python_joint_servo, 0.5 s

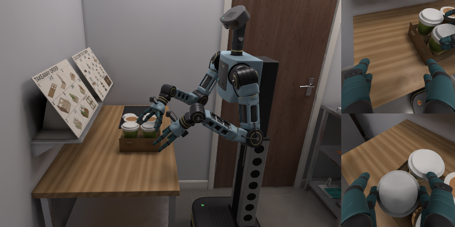R joints 24 -2 -40 97 15 -71 89, 519 98 144, 50 50 -71, 71 -70 0, 112, tips 18 -66 131, 19 66 131, -19 56 136, -19 -55 136. L joints -14 12 20 133 37 -81 67, 449 292 150, 67 -24 -71, -34 -94 0, 112, tips 19 66 131, 19 -66 131, -19 -66 131, -19 66 131. Torso joints 793. Base. Camera 488 1390 717, -6 -93 -37, -100 6 2
right.servo_j([0.411, -0.041, -0.690, 1.696, 0.267, -1.243, 1.554])
right.gripper.move(0.112)
right.move_thumb(0.018, -0.066, 0.131)
right.move_index(0.019, 0.066, 0.131)
right.move_middle(-0.019, 0.056, 0.136)
right.move_ring(-0.019, -0.055, 0.136)
left.servo_j([-0.237, 0.203, 0.351, 2.319, 0.653, -1.417, 1.164])
left.gripper.move(0.112)
left.move_thumb(0.019, 0.066, 0.131)
left.move_index(0.019, -0.066, 0.131)
left.move_middle(-0.019, -0.066, 0.131)
left.move_ring(-0.019, 0.066, 0.131)
torso.move(0.793)
base.move(0.000, 0.000, 0.000)

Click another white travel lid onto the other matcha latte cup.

right.servo_j([0.419, -0.027, -0.677, 1.789, 0.280, -1.331, 1.569])
right.move_thumb(0.018, -0.067, 0.131)
right.move_middle(-0.019, 0.052, 0.135)
right.move_ring(-0.019, -0.054, 0.135)
left.servo_j([-0.240, 0.202, 0.352, 2.323, 0.653, -1.416, 1.164])
left.move_thumb(0.019, 0.066, 0.132)
